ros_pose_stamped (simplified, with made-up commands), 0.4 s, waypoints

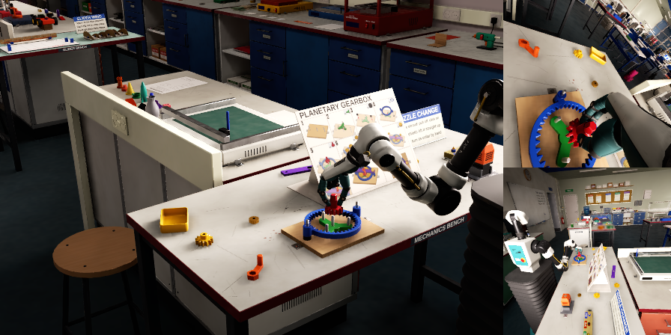R 457 -340 106, 0 0 -100, 79 -62 0, 15, tips 15 32 124, 24 62 125, 6 63 126, -10 43 56, -22 42 51. Base. Camera 1330 1030 885, -38 -84 -38, -91 42 -3
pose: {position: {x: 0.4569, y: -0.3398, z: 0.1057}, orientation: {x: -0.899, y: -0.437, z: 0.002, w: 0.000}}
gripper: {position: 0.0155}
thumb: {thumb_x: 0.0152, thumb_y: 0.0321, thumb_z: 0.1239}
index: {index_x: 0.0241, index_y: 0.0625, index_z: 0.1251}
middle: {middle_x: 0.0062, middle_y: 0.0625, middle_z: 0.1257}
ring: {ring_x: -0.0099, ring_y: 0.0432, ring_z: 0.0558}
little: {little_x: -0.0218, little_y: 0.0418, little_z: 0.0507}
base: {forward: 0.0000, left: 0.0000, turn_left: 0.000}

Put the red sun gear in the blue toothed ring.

pose: {position: {x: 0.4581, y: -0.3425, z: 0.0946}, orientation: {x: -0.896, y: -0.445, z: 0.004, w: -0.003}}
gripper: {position: 0.0001}
thumb: {thumb_x: 0.0153, thumb_y: 0.0384, thumb_z: 0.1222}
index: {index_x: 0.0234, index_y: 0.0603, index_z: 0.1237}
middle: {middle_x: 0.0061, middle_y: 0.0582, middle_z: 0.1243}
ring: {ring_x: -0.0100, ring_y: 0.0435, ring_z: 0.0555}
little: {little_x: -0.0210, little_y: 0.0410, little_z: 0.0514}
